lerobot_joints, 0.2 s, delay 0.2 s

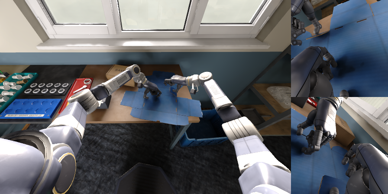R joints 20 62 -55 38 106 -63 -78, 656 -62 41, 13 39 -91, 29 87 41, 34, tips 17 13 110, 16 80 111, 6 44 74, -10 40 67, -21 39 60. L joints 20 66 -73 49 97 -69 -49, 575 48 2, -19 -6 -98, -33 94 0, 34, tips 16 -14 109, 15 -81 110, 6 -44 74, -10 -40 66, -21 -39 60. Torso joints 497. Base. Head 10 50. Camera 105 13 574, 63 11 -77, 17 -99 0
{"right_j1.pos": 20.0, "right_j2.pos": 62.0, "right_j3.pos": -55.1, "right_j4.pos": 38.2, "right_j5.pos": 105.6, "right_j6.pos": -63.0, "right_j7.pos": -78.1, "right_grip.pos": 35, "right_thumb_x.pos": 16.8, "right_thumb_y.pos": 13.3, "right_thumb_z.pos": 109.9, "right_index_x.pos": 15.6, "right_index_y.pos": 80.1, "right_index_z.pos": 110.7, "right_middle_x.pos": 6.1, "right_middle_y.pos": 43.6, "right_middle_z.pos": 74.2, "right_ring_x.pos": -10.1, "right_ring_y.pos": 40.3, "right_ring_z.pos": 66.5, "right_little_x.pos": -21.4, "right_little_y.pos": 39.2, "right_little_z.pos": 59.6, "left_j1.pos": 19.8, "left_j2.pos": 66.4, "left_j3.pos": -73.1, "left_j4.pos": 48.6, "left_j5.pos": 96.6, "left_j6.pos": -68.7, "left_j7.pos": -48.6, "left_grip.pos": 35, "left_thumb_x.pos": 16.2, "left_thumb_y.pos": -13.8, "left_thumb_z.pos": 109.2, "left_index_x.pos": 15.1, "left_index_y.pos": -81.2, "left_index_z.pos": 110.1, "left_middle_x.pos": 6.1, "left_middle_y.pos": -43.6, "left_middle_z.pos": 74.2, "left_ring_x.pos": -10.1, "left_ring_y.pos": -40.2, "left_ring_z.pos": 66.2, "left_little_x.pos": -21.4, "left_little_y.pos": -38.9, "left_little_z.pos": 59.7, "t1.pos": 497.4, "forward.pos": 0.0, "left.pos": 0.0, "turn_left.pos": 0.0, "pan.pos": 9.9, "tilt.pos": 50.1}

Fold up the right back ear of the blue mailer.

{"right_j1.pos": 17.6, "right_j2.pos": 59.5, "right_j3.pos": -52.1, "right_j4.pos": 34.7, "right_j5.pos": 107.9, "right_j6.pos": -62.0, "right_j7.pos": -84.0, "right_grip.pos": 36, "right_thumb_x.pos": 14.4, "right_thumb_y.pos": 12.3, "right_thumb_z.pos": 109.9, "right_index_x.pos": 15.9, "right_index_y.pos": 80.1, "right_index_z.pos": 110.5, "right_middle_x.pos": 6.1, "right_middle_y.pos": 43.6, "right_middle_z.pos": 74.3, "right_ring_x.pos": -10.2, "right_ring_y.pos": 40.4, "right_ring_z.pos": 65.7, "right_little_x.pos": -21.1, "right_little_y.pos": 39.2, "right_little_z.pos": 59.7, "left_j1.pos": 19.2, "left_j2.pos": 65.0, "left_j3.pos": -73.0, "left_j4.pos": 46.7, "left_j5.pos": 96.9, "left_j6.pos": -68.0, "left_j7.pos": -50.6, "left_grip.pos": 35, "left_thumb_x.pos": 14.3, "left_thumb_y.pos": -14.8, "left_thumb_z.pos": 112.2, "left_index_x.pos": 14.1, "left_index_y.pos": -82.1, "left_index_z.pos": 112.1, "left_middle_x.pos": 6.1, "left_middle_y.pos": -43.6, "left_middle_z.pos": 74.3, "left_ring_x.pos": -10.2, "left_ring_y.pos": -40.3, "left_ring_z.pos": 66.3, "left_little_x.pos": -21.1, "left_little_y.pos": -38.9, "left_little_z.pos": 59.8, "t1.pos": 496.5, "forward.pos": 0.0, "left.pos": -0.1, "turn_left.pos": 0.0, "pan.pos": 9.8, "tilt.pos": 50.1}
